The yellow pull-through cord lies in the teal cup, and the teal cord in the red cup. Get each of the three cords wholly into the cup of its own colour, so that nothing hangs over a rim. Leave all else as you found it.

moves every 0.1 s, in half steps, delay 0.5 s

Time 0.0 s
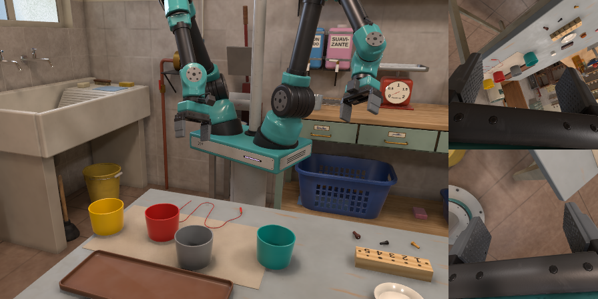C519 R479579509502591458431471434094 L605557501477579444546458422094

hold
L494502492500504498500
L486504482500512496491
L472506464500526492500
L457510444498538488493
L445512429498548484500
L439514423498552484492
L437514419498556482500
L439514419498554482493
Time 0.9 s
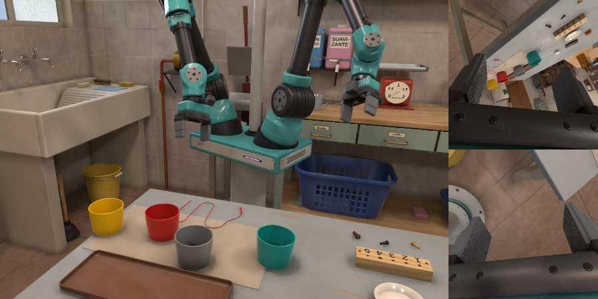C519 R479579509502591458431471434094 L603557499476580445540457419085

L439514421496554484500
L439514419496554484493
L439514419498556482500
L439514421498554482492
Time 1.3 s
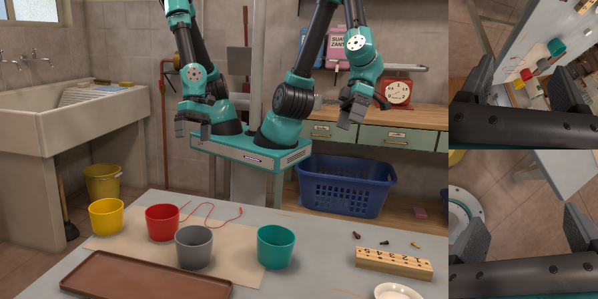C519 R479579509502591458431471434094 L591560483467583455503453412070

L439516419498556482500
L439514419498556484493
L441514417498554484500
L443514421496554484494
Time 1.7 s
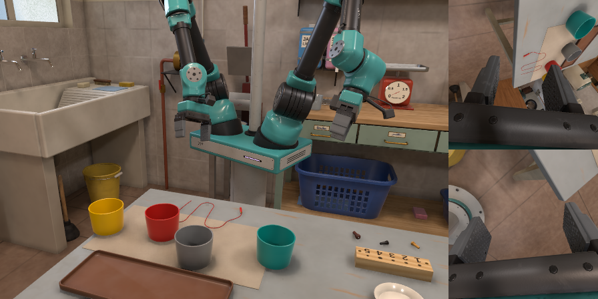C519 R479579509502591458431471434094 L577563465462587468461454420056

L441518421496554484500
L441520419496554482494
L441524417498554482500
L443526419498552484496
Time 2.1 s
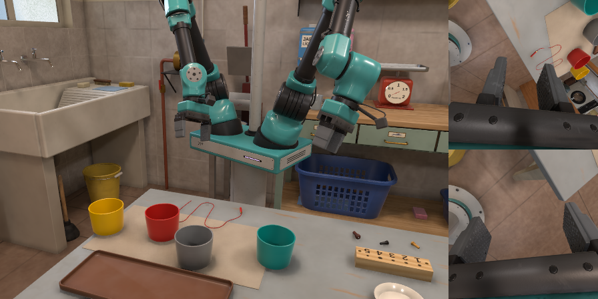C519 R479579509502591458431470434094 L563567448463592483426461445041

L445532421498552484500
L445534421496552484497
L447538423496550484500
L451538429498546484500
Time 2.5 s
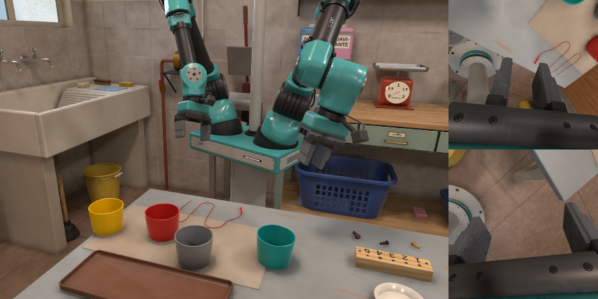C519 R479579509502591458431470434094 L550571430472596495406471481029

L461534440498538488500
L472526460498526492500
L486512480498512496500
hold
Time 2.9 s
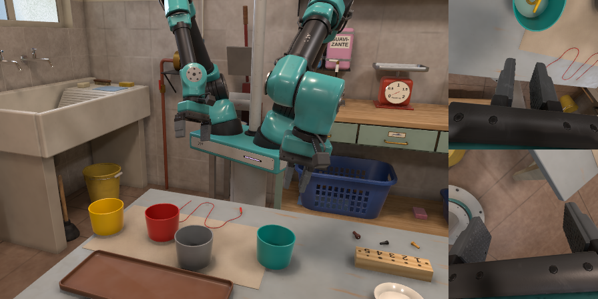C519 R479579509502591458431471434094 L538578413483599502403483520022

L500500498
hold
hold
L500510500
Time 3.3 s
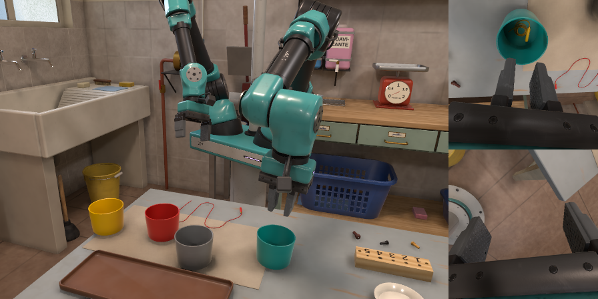C519 R479579509502591458431471434094 L530584402492600505410491543022

L498524500
L496544500
L494564500
L494578500
L494578500
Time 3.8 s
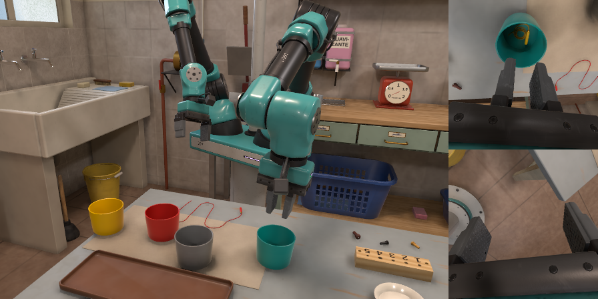C519 R479579509502591458431471434094 L530584402492600504410491543022

L496568502
L498552502
L500528500
L500516500
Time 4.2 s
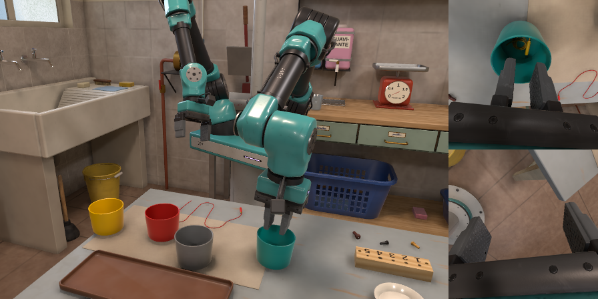C519 R479579509502591458431471434094 L529596402492600504410491543022

L500510500
L500508500
hold
L500502500500502500478
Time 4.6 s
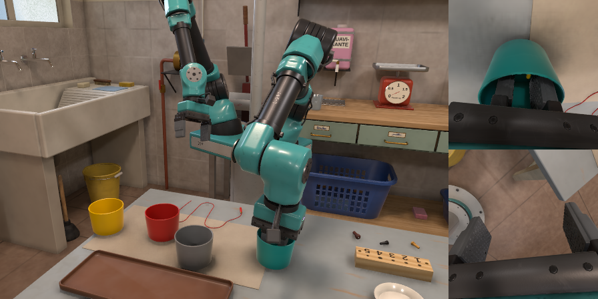C519 R479579509502591458431471434094 L528609402492600504410491543022

hold
hold
hold
hold
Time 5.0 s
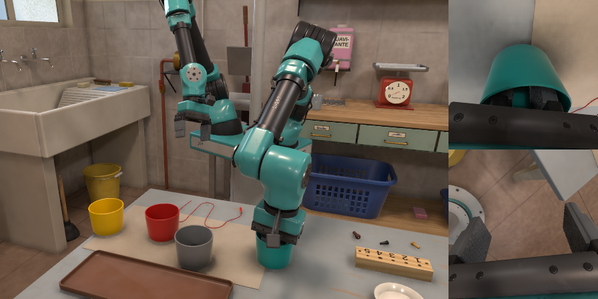C519 R479579509502591458431471434094 L528611402492600504410491543022

hold
hold
hold
hold
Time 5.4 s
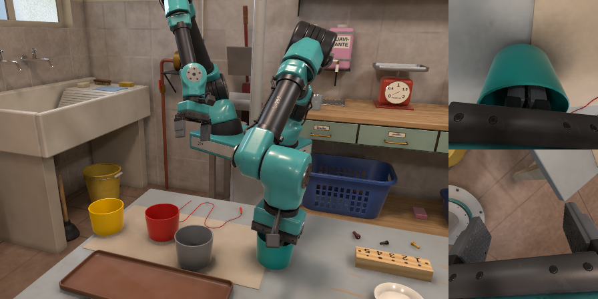C519 R479579509502591458431471434094 L528610402492600504411491544001

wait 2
L500490500
L500472500
L502446500
L504426498496500500500
L504410498486498500500
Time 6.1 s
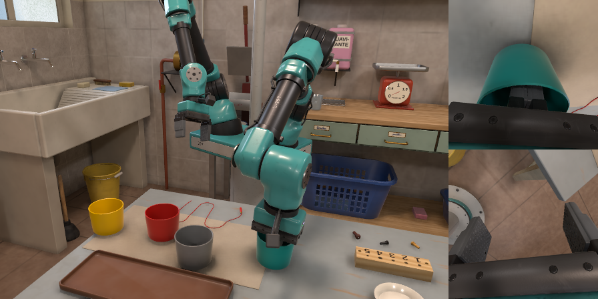C519 R479579509502591458431471434094 L528610402492600504411491544000

L502402498478498500500
L500400500470498500500
L500400500464498500500
L500396500464500502500
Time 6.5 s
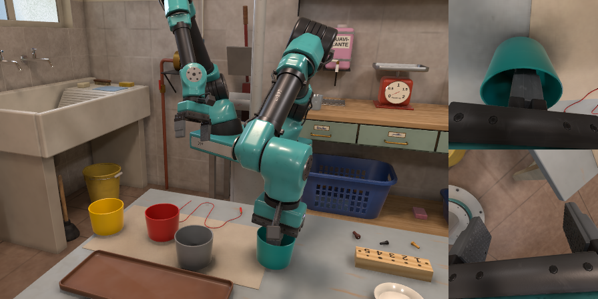C519 R479579509502591458431471434094 L529605402492600504411491544000

L500396498466500502500
L500396498472498500500
L498398500480498500500
L500404500490500500500
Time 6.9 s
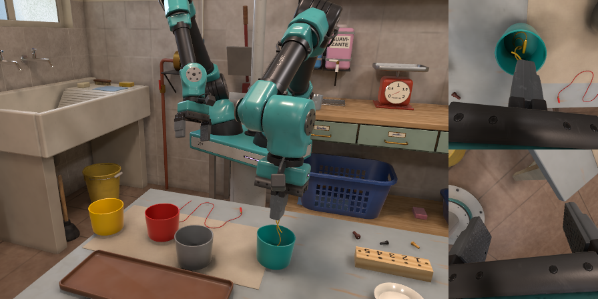C519 R479579509502591458431471434094 L529584401492599488410498544000

L500410500496500500500
L500432500498500500500
L500458500
L500480498
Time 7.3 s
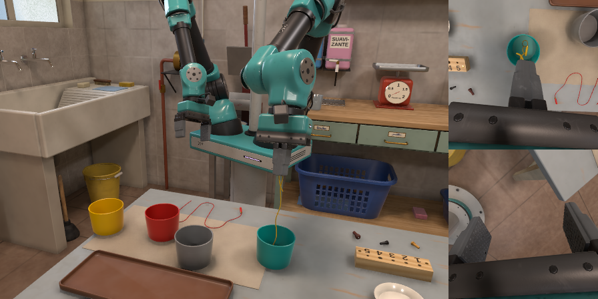C519 R479579509502591458431471434094 L529561401491593464410508542000

hold
hold
hold
hold
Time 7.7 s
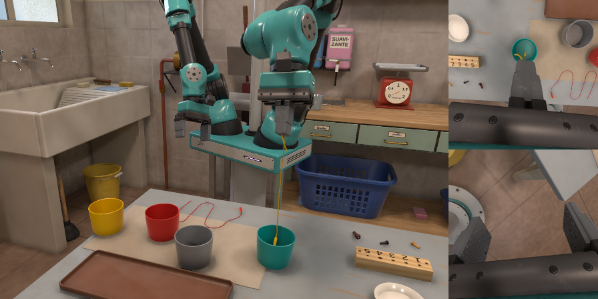C519 R479579509502591458431471434094 L529542401491591459410510542000

hold
hold
hold
hold
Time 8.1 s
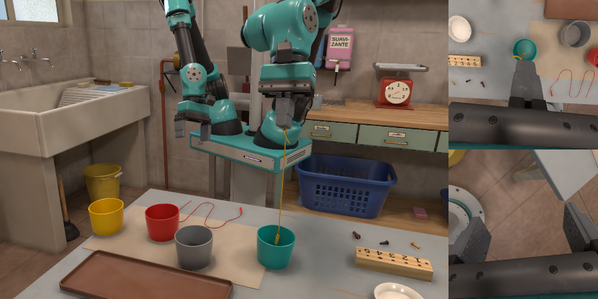C519 R479579509502591458431471434094 L529540401491591459410510542000

hold
hold
hold
hold
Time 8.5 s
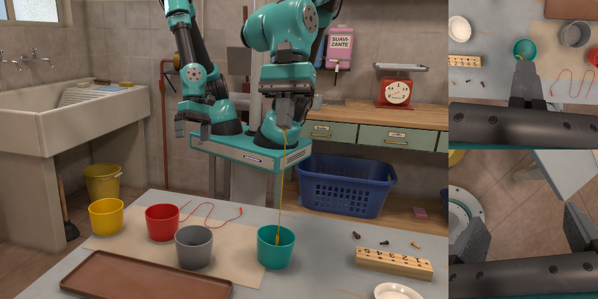C519 R479579509502591458431471434094 L529540401491591459410510542000

hold
hold
L496478502
L490456504500500502500
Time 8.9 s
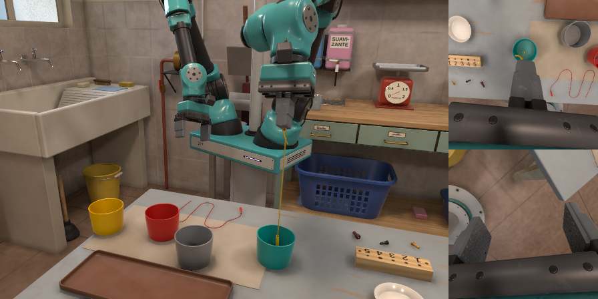C519 R479579509502591458431471434094 L529540401491591459410510542000

L480440506
L472438506502500502500
L460440510502498502500
L452452513502498504500
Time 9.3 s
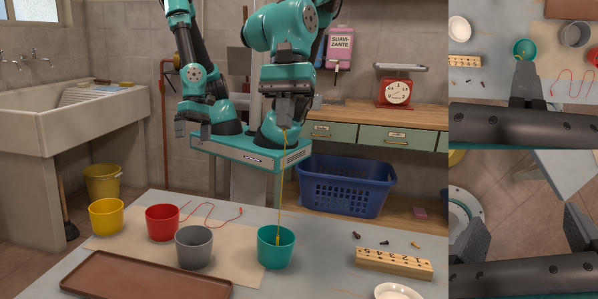C519 R479579509502591458431471434094 L529540401491591459410510542000

L440470517502498506500
L432490517502498506500
L420500521502498506500
L412500523502498506500
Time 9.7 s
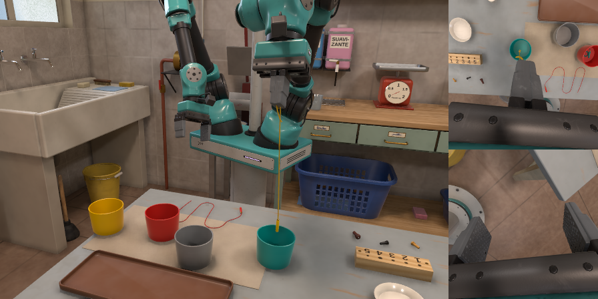C519 R479579509502591458431471434094 L525528402490591460409508542000

L404500525504498508500
L400500527504496508500
L400500527502496508500
L396500529502498510500
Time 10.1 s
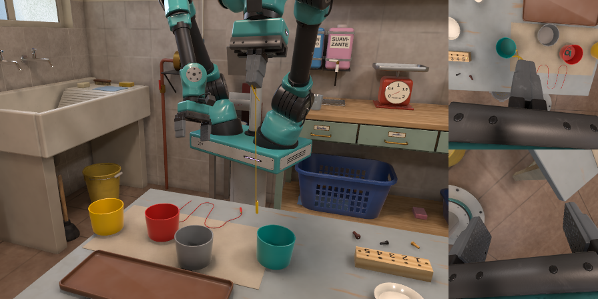C519 R479579509502591458431471434094 L513521406487591461409504540000

L398500527504498510500
L400500527504496508500
L398502527502496508500
L400500527502498508500
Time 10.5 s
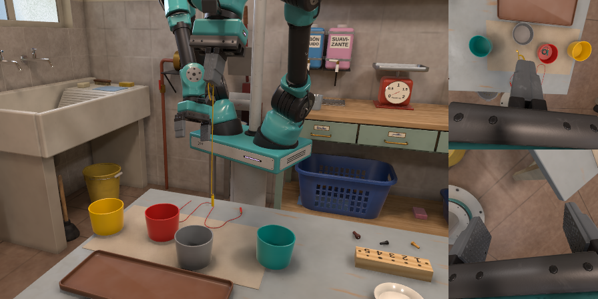C519 R479579509502591458431471434094 L493521411483591463407499538000

L402500527504498508500
L410500525502498508500
L418500521502498508500
L426500519502498508500
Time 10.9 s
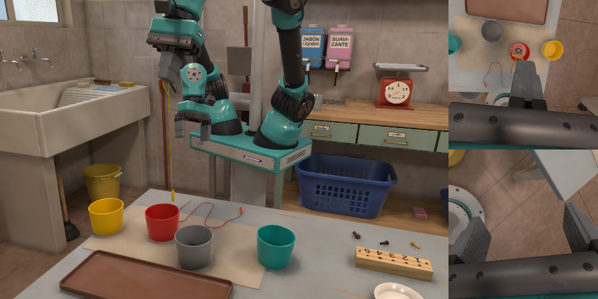C519 R479579509502591458431471434094 L470521418479591465407492535000

L438504517502498506500
L448506515502498504500
L458508510
L468508506500500504500
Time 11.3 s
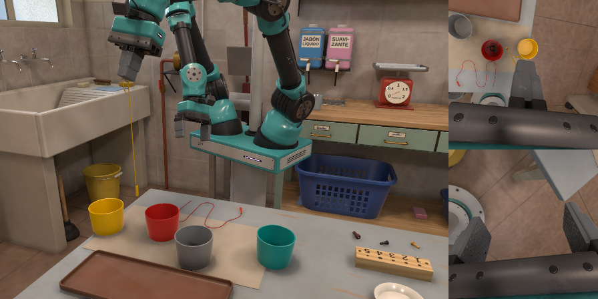C519 R479579509502591458431471434094 L449521424474590466407486533000

L478506506
L488504504
L494502502
hold
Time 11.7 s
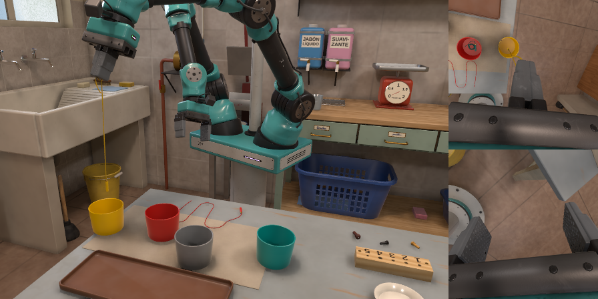C519 R479579509502591458431471434094 L435522428471590467407481532000

hold
hold
hold
hold
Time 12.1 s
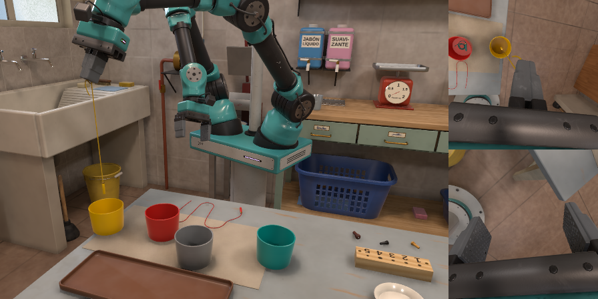C519 R479579509502591458431471434094 L430523429469589467407480531000

hold
hold
hold
hold
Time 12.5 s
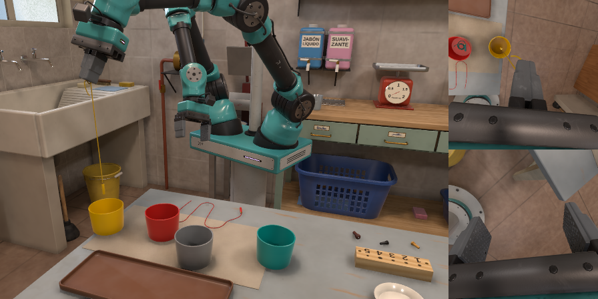C519 R479579509502591458431471434094 L430523429469589467407480532000

hold
hold
hold
hold
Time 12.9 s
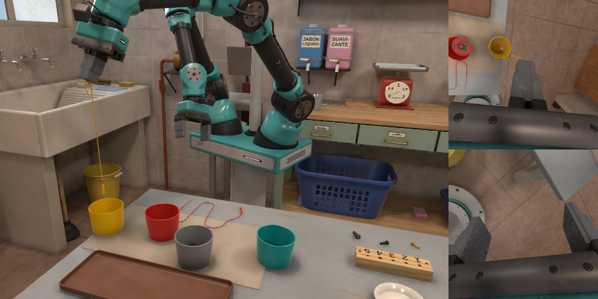C519 R479579509502591458431471434094 L430523429469589467407480532000

hold
hold
hold
hold
